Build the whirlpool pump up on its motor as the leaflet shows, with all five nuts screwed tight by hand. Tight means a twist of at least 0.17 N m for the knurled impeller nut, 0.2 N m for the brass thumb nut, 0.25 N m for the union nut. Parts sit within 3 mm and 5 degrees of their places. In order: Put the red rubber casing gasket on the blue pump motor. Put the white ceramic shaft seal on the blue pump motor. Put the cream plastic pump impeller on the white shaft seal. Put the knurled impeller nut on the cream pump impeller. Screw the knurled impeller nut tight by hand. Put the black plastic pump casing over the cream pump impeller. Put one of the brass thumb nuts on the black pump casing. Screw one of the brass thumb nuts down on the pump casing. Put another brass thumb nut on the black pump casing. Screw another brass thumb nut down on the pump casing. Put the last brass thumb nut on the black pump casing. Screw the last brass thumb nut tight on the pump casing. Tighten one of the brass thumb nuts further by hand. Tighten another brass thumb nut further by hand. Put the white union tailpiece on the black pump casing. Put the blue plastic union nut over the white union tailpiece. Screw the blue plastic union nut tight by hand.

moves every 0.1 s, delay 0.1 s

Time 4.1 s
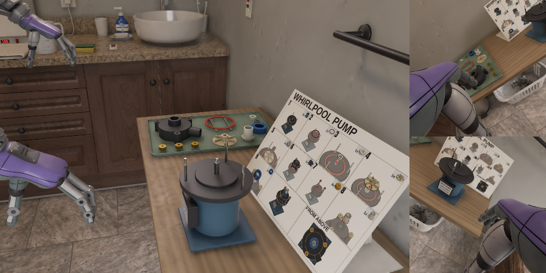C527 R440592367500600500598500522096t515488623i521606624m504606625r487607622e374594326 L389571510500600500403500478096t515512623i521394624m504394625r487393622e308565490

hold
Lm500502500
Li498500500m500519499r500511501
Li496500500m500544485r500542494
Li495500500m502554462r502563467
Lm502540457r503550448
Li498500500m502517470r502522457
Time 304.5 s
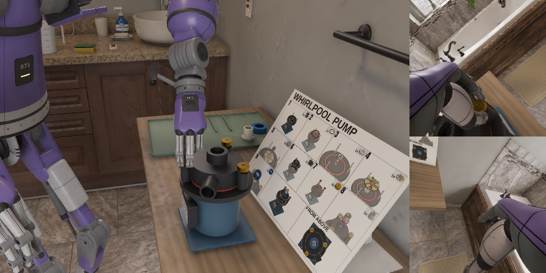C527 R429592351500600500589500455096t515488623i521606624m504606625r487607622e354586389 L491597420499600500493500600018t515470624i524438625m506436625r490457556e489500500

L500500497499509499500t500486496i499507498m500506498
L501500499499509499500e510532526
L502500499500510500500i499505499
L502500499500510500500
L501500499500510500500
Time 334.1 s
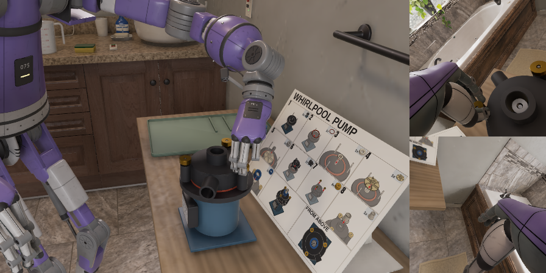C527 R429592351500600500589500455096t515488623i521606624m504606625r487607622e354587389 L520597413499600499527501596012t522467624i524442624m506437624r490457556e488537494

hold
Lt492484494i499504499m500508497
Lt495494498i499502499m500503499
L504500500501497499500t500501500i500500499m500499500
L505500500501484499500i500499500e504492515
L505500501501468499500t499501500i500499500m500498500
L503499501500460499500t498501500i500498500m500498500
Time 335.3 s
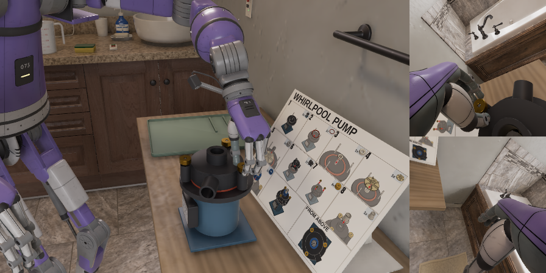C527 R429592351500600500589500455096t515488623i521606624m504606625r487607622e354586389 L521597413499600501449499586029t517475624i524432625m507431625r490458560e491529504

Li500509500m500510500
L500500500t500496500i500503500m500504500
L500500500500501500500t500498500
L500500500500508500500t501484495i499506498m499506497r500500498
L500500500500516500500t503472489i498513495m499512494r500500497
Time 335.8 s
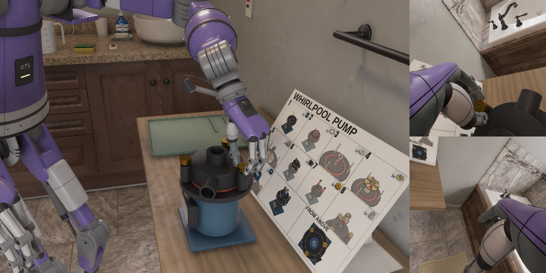C527 R429592351500600500589500455096t515488623i521606624m504606625r487607622e354587389 L522597413500600500436500577020t515472624i524436625m507437625r490460566e491531504

L500500500500521500500t504467485i498516494m499516492r500500497
L501499500500523500500t503469486m499515493r500500497
L500499499500523500500t501469486i497516494r500500497
L499499499499524500500r500500497
L499499499499524500500t498469486m501512494r500500497
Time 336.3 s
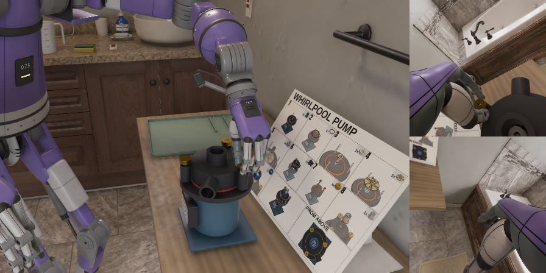C527 R429592351500600500589500455096t515488623i521606624m504606625r487607622e354587389 L522597413500600500468500595015t520468624i524437625m504440624r490459561e491531505

L499500499500524500500t496470487i498517494m501511495r500499497
L498500499500524499500t493471488r500499497
L497500499500524500500
L497500499500525500500t488473489m501508497r500499498
L497500500500524500500t486474489i498517494
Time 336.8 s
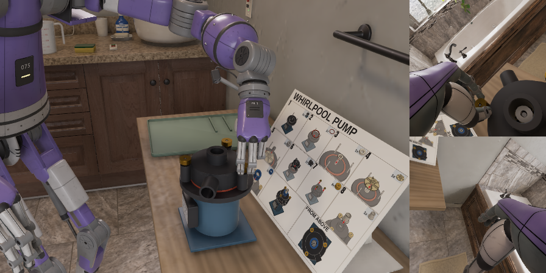C527 R429592351500600500589500455096t515488623i521606624m504606625r487607622e354587389 L522597413499600499508501600013t525467623i524438625m505441624r490458557e490536500

L499500500500517500500t485475490i498512496r500499499
L500500500501509500500t484477490i498510496m501510495
Lt483478491i498509497
Lt484479491i499507498
L504500500500500499500t488483493i499504499m499510495
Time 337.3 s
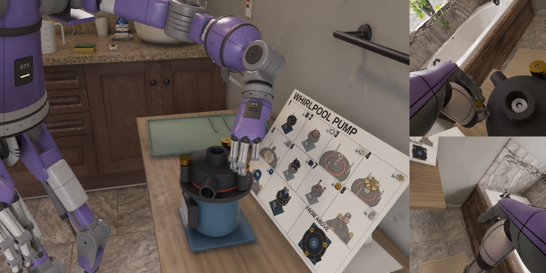C527 R429592351500600500589500455096t515488623i521606624m504606625r487607622e354587389 L520597413499600500528501596012t521467624i523442624m507437625r490457556e488538494

Lt495493498i500501499m500505498
L505500500500498499500t501500500i500499500m500500501
L505500500501485499500t500501500i500499500m500499500
L505500500501469499500t499501500i500498500m500499500e507488526
L503500501501461499500t498501500i500499500m500498500
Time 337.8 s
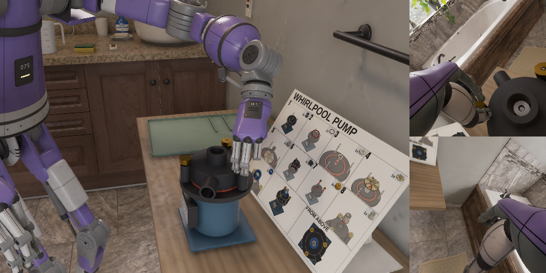C527 R429592351500600500589500455096t515488623i521606624m504606625r487607622e354587389 L521597413500600500515500599017t524470624i524439624m506436626r490457556e489538496

L502500502500461500500t497504500i500497500m500495500r500500501
L500501501499463500500t494505500i499494500r500502505e503490513
L500501501499463500500t493505500i499493500r500501505e500505508
L499500500500462500500t494499500i500497501m500503500r500502509
L501499500499471500500t497495500i500507501m500506500
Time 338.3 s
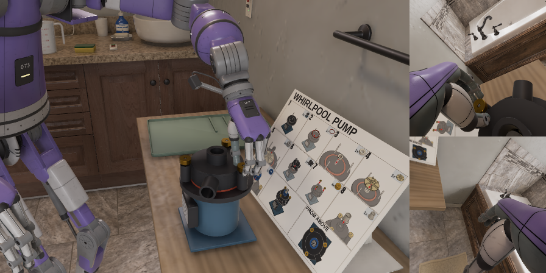C527 R429592351500600500589500455096t515488623i521606624m504606625r487607622e354586389 L521597413499600500449499586029t517475624i523431625m506431626r490459560e491532505

Li500510501
L500501500t500496501i500505500m500506500
L500501500501501500500t500497499i500502499m500502499
L499501500501508500500t502483495i499508497m499507497r500500498
L499501500500516500500t503472489i498514495m499512494r500500497
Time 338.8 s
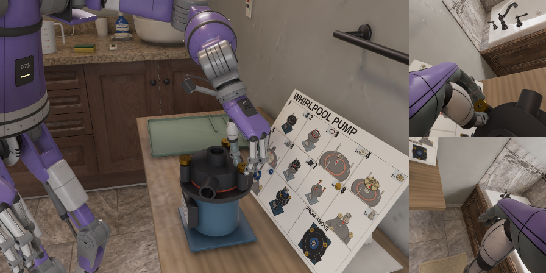C527 R429592351500600500589500455096t515488623i521606624m504606625r487607622e354586389 L522597413500600500436500577020t515472625i524436626m506438625r490460566e490534504

L500500500500521500500t502478492i498512496m500510495r500500497
L500500500500523500500t502478493i498513496m500511496r500500497
L500500499500524500500t500479493m500510496r500500497
L499500499499524500500t498475491i498515495m500510496r500500497
L498500499499524500500t497473489i497516494m500510495r500500497
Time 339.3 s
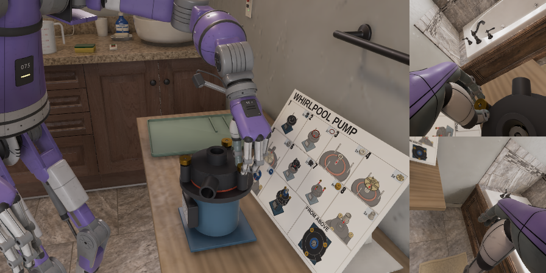C527 R429592351500600500589500455096t515488623i521606624m504606625r487607622e354586389 L522597413500600500468500595016t520470624i524437626m506440624r490460561e490534505

L498500499500524500500t495472488i497517494m500510495r500499497
L497500499500524500500t493473489m500509496
L497500499500525500500t490474490r500499498
L496500499500525500500t487475490m500506497r500499498
L495500499501525500500t488476491i499516495m501504498
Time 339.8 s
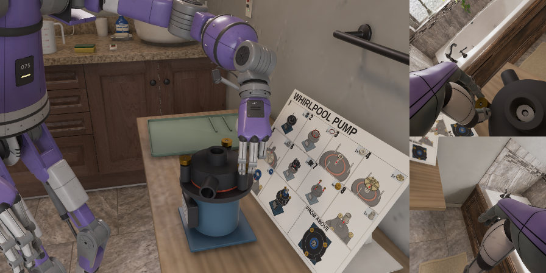C527 R429592351500600500589500455096t515488623i521606624m504606625r487607622e354587389 L523597413500600499508501600014t520468624i523435626m505444624r490459557e489538500

L494500499501518500500t493478492i499516495m501502499r500499499
Lt502484494i499515495
Lt509489497i498516495m500503499
Lt511491498i498514496m500502500r500499500
L494500502501501501500t510493499i498513497m500501500
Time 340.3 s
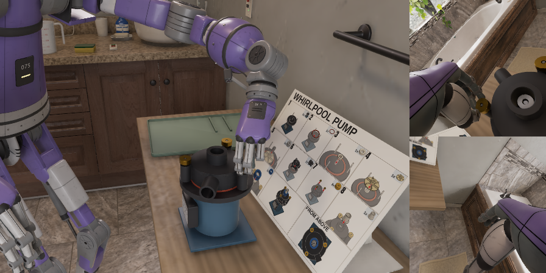C527 R429592351500600500589500455096t515488623i521606624m504606625r487607622e354586389 L523597412501600499527501596006t506462621i525437626m506445623r490457556e488539493

Lt504496500i499505499
L495500503501499501500t499499499i500499499m500499499r500501500
L496501503502486500500t500500499i500498499m500498499
L497501503502470500500t501501499i500498499m500498499e507492530
L497500502501461500500t502502500i500498500m500498500
L497500502500459501500t502505501i500496500m500496500
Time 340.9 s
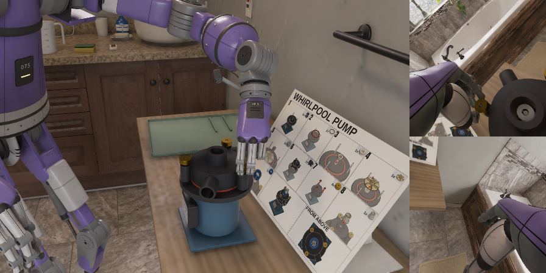C527 R429592351500600500589500455096t515488623i521606624m504606625r487607622e354586389 L522597413501600501501499600012t503464621i525434625m506441623r490458556e489538499

L497500500499465501500t512501503i499502500m500499501r500502510e502497516
L498500500499481500500t512487498i498509497m500507498r500502508
Lt511473490i497516495m500513495r500500503
Lt507466485i498516494m500516493r500500497
L499500499500503500500t506468486i498515495r500500497
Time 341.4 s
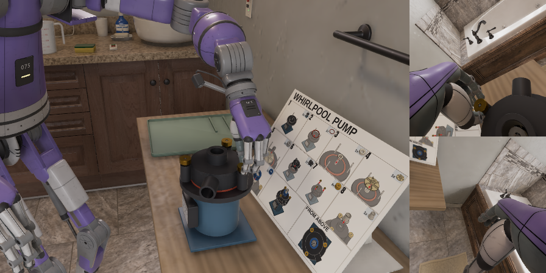C527 R429592351500600500589500455096t515488623i521606624m504606625r487607622e354587389 L522597413500600500463500593015t509467623i524436625m506439624r490459562e490535505

L498499499500509500500m499514494r500500497
L498499499500515500500t506470487m498513494r500499497
L498500499500519500500t505472488i497513496m499512495
L498500499500519500500t503473489m500511495r500499498
L498500498500520500500t502474490i498513496m500510496
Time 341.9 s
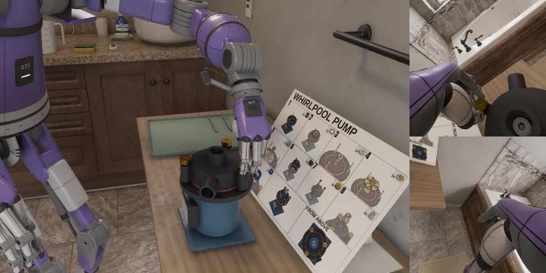C527 R429592351500600500589500455096t515488623i521606624m504606625r487607622e354587389 L522597414500600500483500599012t508465623i524435625m506440624r490459558e490536504

L496500499500517500500t506481493i498515495m499510496r500499499
L495500500501510500500t512485495i498513496
Lt513490498i498511497m500506498
Lt513492498m500505498
Lt512493499i499510498m500504499
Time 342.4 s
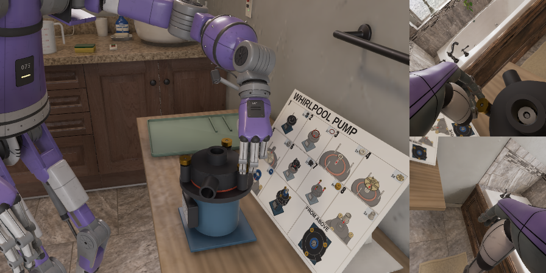C527 R429592351500600500589500455096t515488623i521606624m504606625r487607622e354587389 L523597413501600499501501600001t504457620i524436625m506445623r490457556e489538501

L494501501501503501500t512496500i499509498m500502499r499499499
L494501501501510501500t511498501i499507498m501501500
L494501501501516501500t511500502i499506499m501500500
L494501501501519500500t511501502i499505499r500500501
L494501502501517500500t510502502m500499501r501501502
L494502502t509502501i500505498m500499500r501502503
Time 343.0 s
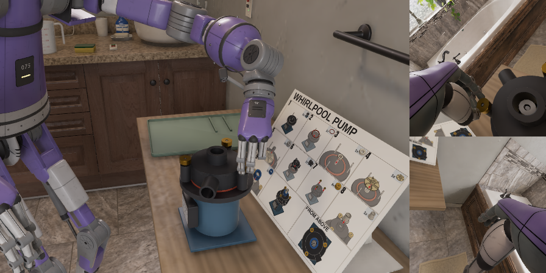C527 R429592351500600500589500455096t515488623i521606624m504606625r487607622e354587389 L523596413501600499519501598006t506460622i524435626m506444624r489457556e488539496

L494502502501504501500i500504499m500499500r500502503
Lt510500501i500503499m500499500r500501504
hold
Lt506499501i500502500r500500501
Lt501499500i500501500r500500498
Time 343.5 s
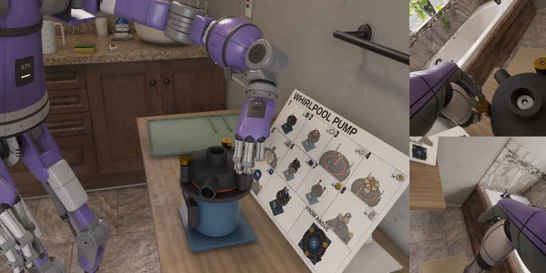C527 R429592351500600500589500455096t515488623i521606624m504606625r487607622e354587389 L522596412500600499528501596011t506465623i524436626m506442625r490459561e488539493

Lt500500499i500499500
Lt501501500i500498500m500499500
L497502502t502502500i500497500m500498500
Lt502503500i500497500m500497500
Lt505509501i500494500m501491500r500500502
